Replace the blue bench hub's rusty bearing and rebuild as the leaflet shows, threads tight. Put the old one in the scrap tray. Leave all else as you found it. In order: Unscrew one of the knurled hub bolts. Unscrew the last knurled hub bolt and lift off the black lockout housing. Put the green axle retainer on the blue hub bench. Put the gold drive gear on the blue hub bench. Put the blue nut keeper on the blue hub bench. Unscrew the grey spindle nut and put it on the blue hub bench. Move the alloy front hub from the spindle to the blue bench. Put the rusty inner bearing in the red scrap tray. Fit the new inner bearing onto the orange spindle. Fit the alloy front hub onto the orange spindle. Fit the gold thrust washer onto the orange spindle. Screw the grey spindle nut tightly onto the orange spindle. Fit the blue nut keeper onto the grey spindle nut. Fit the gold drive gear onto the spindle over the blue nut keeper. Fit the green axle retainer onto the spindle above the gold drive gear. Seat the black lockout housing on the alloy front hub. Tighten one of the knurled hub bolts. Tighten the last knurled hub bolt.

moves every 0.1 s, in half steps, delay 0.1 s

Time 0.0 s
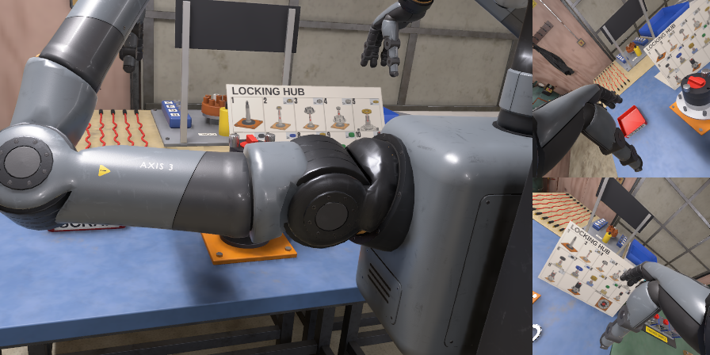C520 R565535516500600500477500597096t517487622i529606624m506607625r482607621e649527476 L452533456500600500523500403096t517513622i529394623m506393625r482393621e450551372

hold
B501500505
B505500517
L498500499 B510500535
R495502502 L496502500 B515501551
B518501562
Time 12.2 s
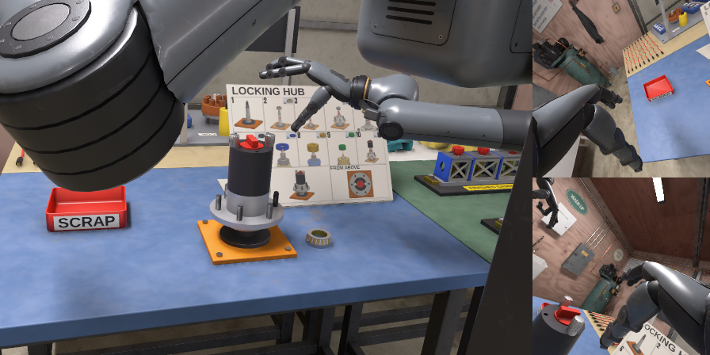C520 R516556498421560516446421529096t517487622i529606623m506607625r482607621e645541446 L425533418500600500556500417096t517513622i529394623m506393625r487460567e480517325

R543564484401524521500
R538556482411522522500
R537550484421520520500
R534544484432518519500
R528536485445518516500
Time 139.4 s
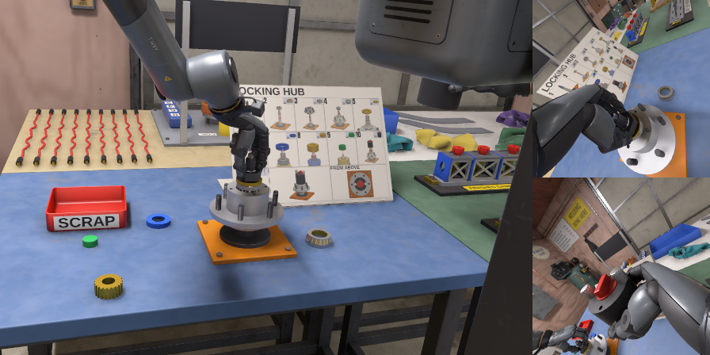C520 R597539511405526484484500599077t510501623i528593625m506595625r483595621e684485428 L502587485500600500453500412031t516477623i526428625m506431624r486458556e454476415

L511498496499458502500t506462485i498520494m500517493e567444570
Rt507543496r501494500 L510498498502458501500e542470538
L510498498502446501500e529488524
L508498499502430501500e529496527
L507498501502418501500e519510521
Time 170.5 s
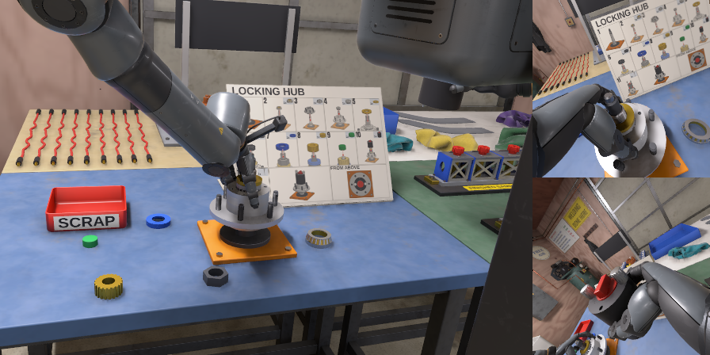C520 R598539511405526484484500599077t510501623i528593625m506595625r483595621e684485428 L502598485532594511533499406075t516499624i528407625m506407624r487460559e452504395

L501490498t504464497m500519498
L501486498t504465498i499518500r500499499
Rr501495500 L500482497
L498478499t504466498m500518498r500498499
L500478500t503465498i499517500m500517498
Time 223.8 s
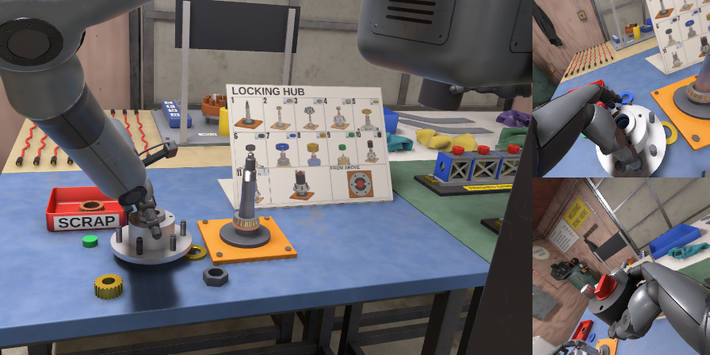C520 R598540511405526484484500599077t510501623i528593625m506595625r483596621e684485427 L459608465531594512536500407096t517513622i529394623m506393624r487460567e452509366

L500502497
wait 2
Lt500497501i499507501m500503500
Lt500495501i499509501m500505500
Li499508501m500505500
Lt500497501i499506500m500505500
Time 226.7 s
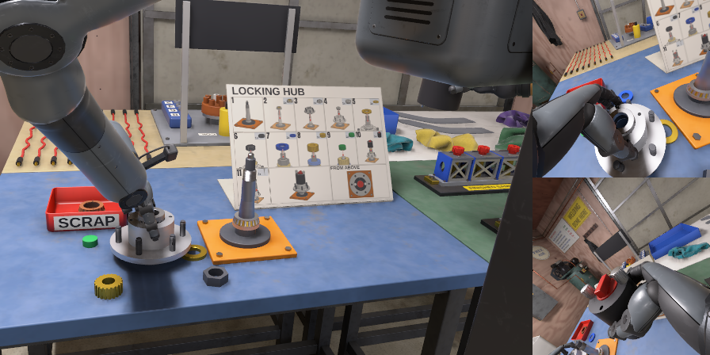C520 R597540512405526484484500599077t510501623i528593625m506595625r483596621e684485427 L459609465531594511536499407075t515500624i528408625m506408624r487459557e453509365

Lt504457495
L503480500
hold
hold
hold
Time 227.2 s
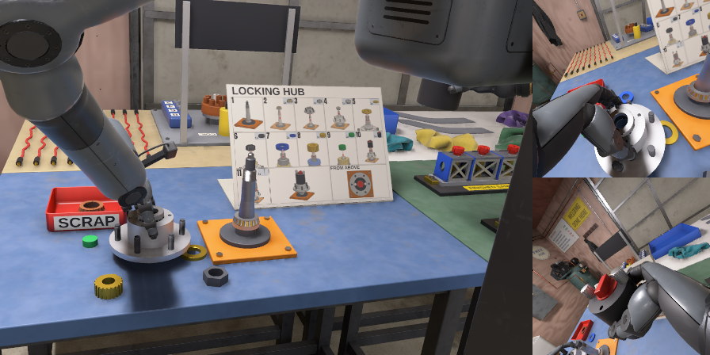C520 R597540512405526484484500599077t510501623i528593625m506595625r483596621e684485427 L458608465531594511536499407075t513500624i528408625m506408625r486457556e452509365

Ri499476500r501495500
hold
L503482497
L503478497
L501474496
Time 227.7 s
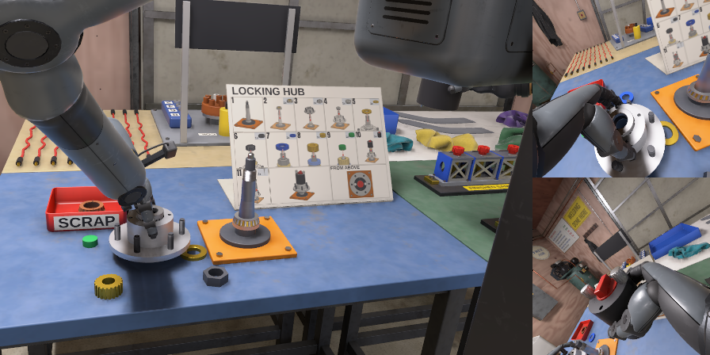C520 R597540512405526484484500599077t510501623i528593625m506595625r483596621e684485427 L459607466532594512536499407075t512500624i528408625m506407625r486457556e452508365

L500458494
L498450496
L498450496
L502450494
L503442497
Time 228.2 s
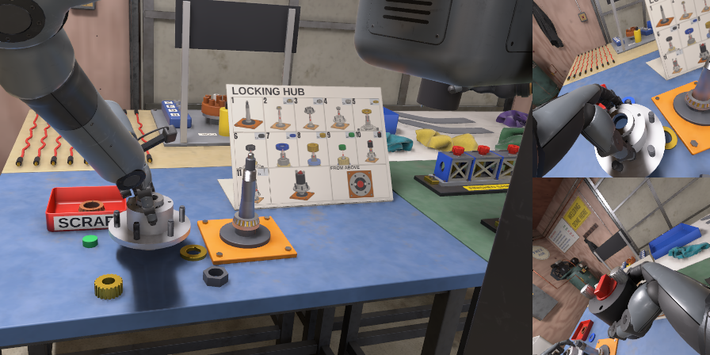C520 R597540512405526484484500599077t510501623i528593625m506595625r483596621e684485427 L458600466531594512536500407075t512499624i528408625m506407625r486457556e450503364

L501436496
L501432496
L503430497
L507430498e490450499
L511430499e493454499
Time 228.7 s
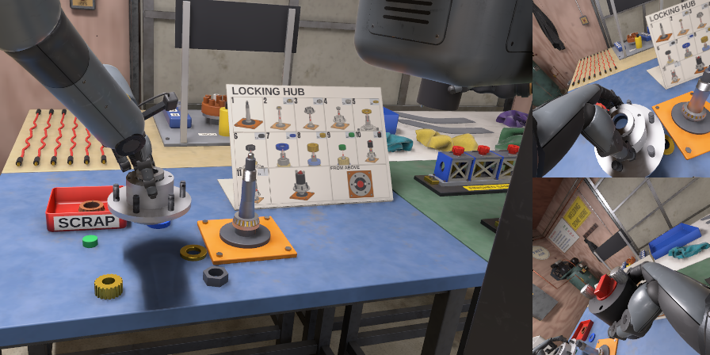C520 R597540512405526484484500599077t510501623i528593625m506595625r483596621e684485427 L458586466531594512536500407075t512499624i528408625m506407625r486457556e447491362

L516432500e493452505
L520432504e493444505
L525436505
L532440509
L538444511
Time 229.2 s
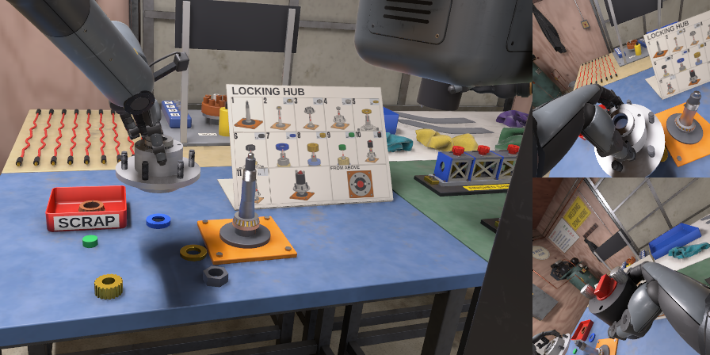C520 R597540512405526484484500599077t510501623i528593625m506595625r483596621e684485427 L463571468531594512536500407075t512499624i528408625m506407625r486457556e445480362

L542450512
L545454515
L548462514
L550464518
L551470517
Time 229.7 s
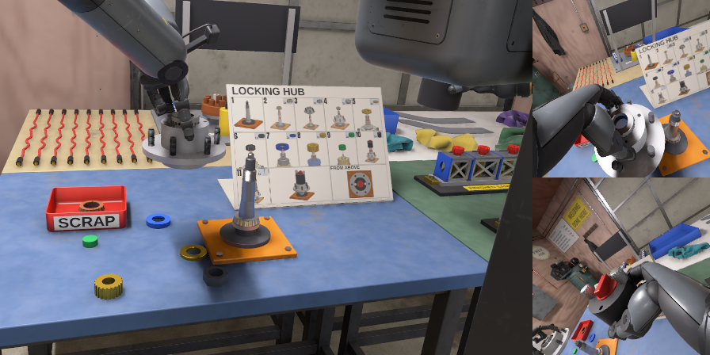C520 R597540512405526484484500599077t510501623i528593625m506595625r483596621e684485427 L474562472531594512536499407075t512499624i528408625m506407625r486457556e445478365

L553472518
L554474517
L553474518e497504531
L552474515
L550474516
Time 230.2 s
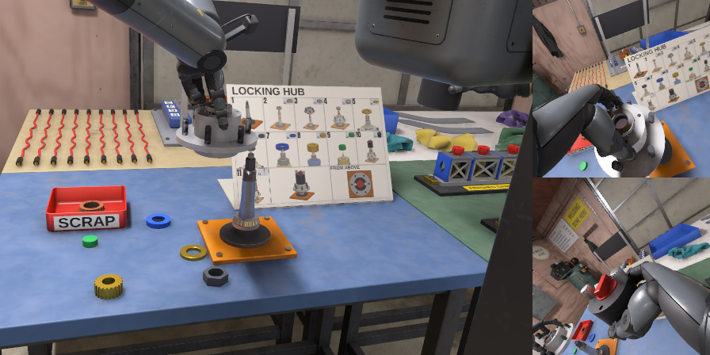C520 R597540512405526484484500599077t510501623i528593625m506595625r483596621e684485427 L488558479531594512536500407075t512499624i528408625m506407625r486457556e444482373

L545474514
L542478512
L536482510
L530486507
L520492501
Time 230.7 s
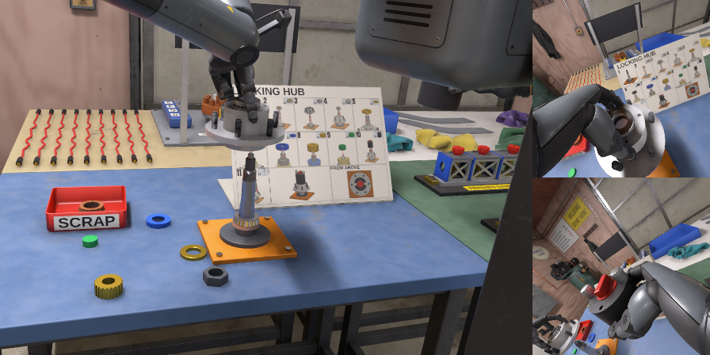C520 R597540512405526484484500599077t510501623i528593625m506595625r483596621e684485427 L500556484531594511536499407075t512499624i528408625m506407625r486457556e445486382

L511498499
L504500495
L501496493
Rt508542495i499476499r501494500
hold
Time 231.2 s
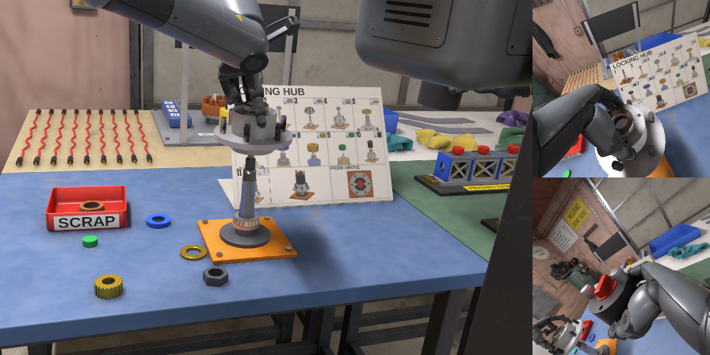C520 R597540512405526484484500599077t510501623i528593625m506595625r483596621e684486427 L503558485531594511536499407075t512499624i528408625m506407625r486457556e445489384

hold
hold
hold
L502484491
hold
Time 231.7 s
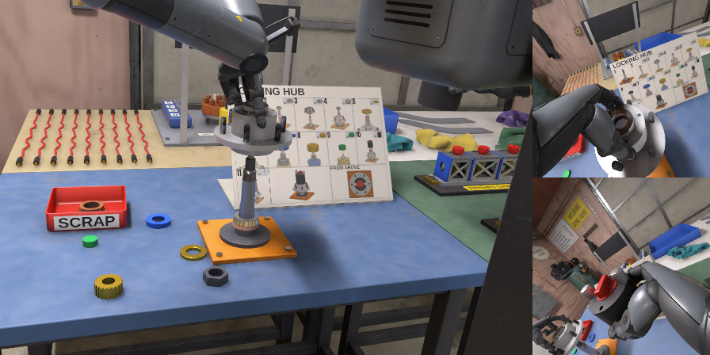C520 R597540512405526484484500599077t509501623i528593625m506595625r483596621e684486427 L503558485531594512536500407075t512499624i528408625m506407625r486457556e445489384

L502484491
hold
hold
hold
L500496497
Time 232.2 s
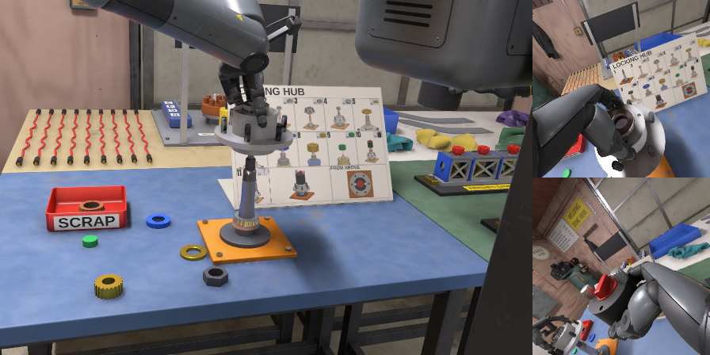C520 R597540512405526484484500599077t509501623i528593625m506595625r483596621e684486427 L503558484531594512536500407075t512499624i528408625m506407625r486457556e445489384

L500508497500498500500
L498520499e506514508
L498526499e508518509
L497530497e509522508
L500532494500500500500e509524505
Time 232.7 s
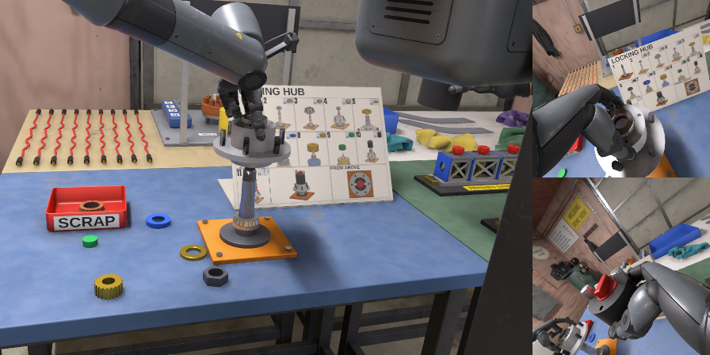C520 R597540512405526484484500599077t509501623i528593625m506595625r483596621e684485427 L503566486531594511537499407075t512499624i528408625m506407625r486457556e447493385

L500530494e509522505
L501530493e510524506
L501532493e510524503
L500530494e510522506
L500530494e510522503
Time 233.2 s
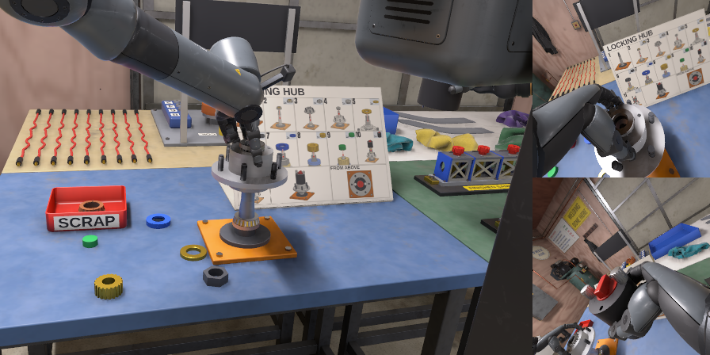C520 R597540512405526484484500599077t509501623i528593625m506595625r483596621e684485427 L503578486531594511537498407075t512499624i528408625m506407625r486457556e449501386

L500530494e512524502
L501528493e512522505
L501524493e510520503
L501522493e510520503
L501520493e512518502
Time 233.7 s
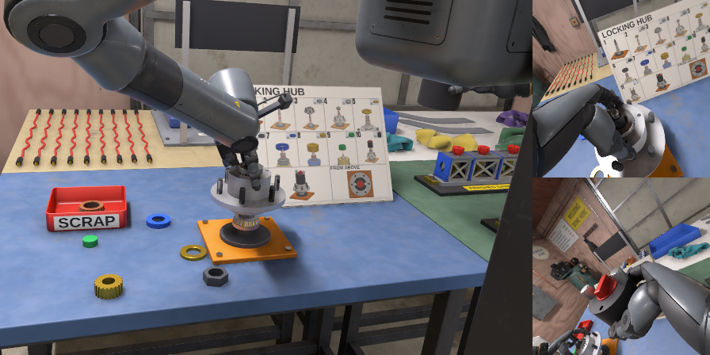C520 R597540512405526484484500599077t509501623i528593625m506595625r483596621e684485427 L503590485531594511537499407075t512499624i528408625m506407625r486457556e452508386

L501514493e509514502
L499508492e506510502
Rt510543496m499486500r501493501 L501504493e505506504
L500500494e505504504
L500500494e505506504
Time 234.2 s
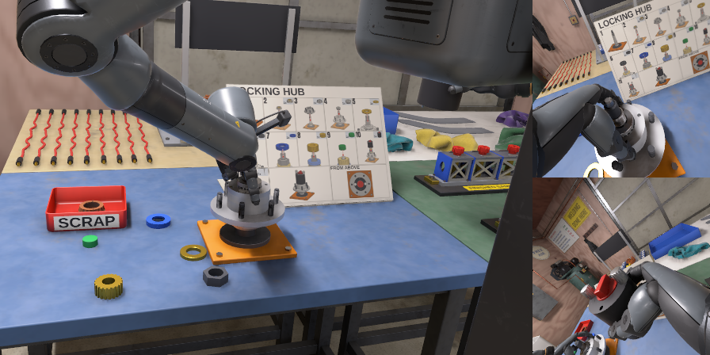C520 R597540512405526484484500599077t510501623i528593625m506595625r483596621e684485427 L503596485531594511537499407075t512499624i528408625m506407625r486457556e455513386

L500498494e502504504
Le502500504
hold
hold
L502502494t504468498i499516500m500516498
L502500494t501489501i500505501m500505500
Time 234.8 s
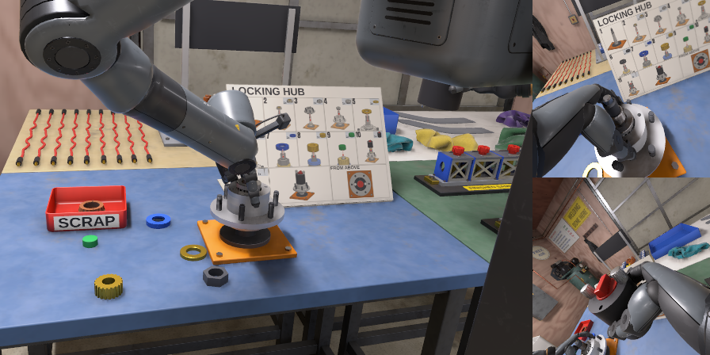C520 R597540512405526484484500599077t510501623i528593625m506595625r483595621e684485427 L503597485531594511537499407075t513499624i528408625m506407625r486457556e455514386

L502498494t500501500i500499500m500499500
Rt507543495i499476499m499487499r501495500 L501496496t500501500i500499500m500499500
L500492497t500501500i500498500m500498500
L500486497t500501501i500498500m500498500
L498468496t501504500i501493500m500493500r500501502e487476503
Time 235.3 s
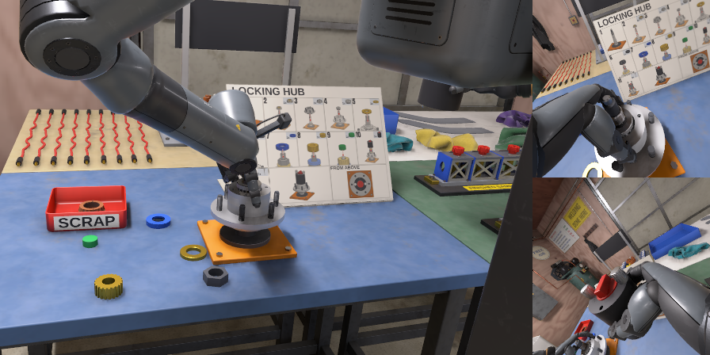C520 R598540511405526484484500599077t509501623i528593625m506595625r483596621e684485427 L503597485531594511537499407080t512503623i528406625m506405625r486457556e455514386

L498452496t503509498m500490500r500502506e482464503
L498444496t504507498m500492500r500503506e480462502
L500444497t503504499i500496499r500502507
L500442497t502501500r500501505
Rt510543496i499477499m499486499r501493501 L498442499r500500504
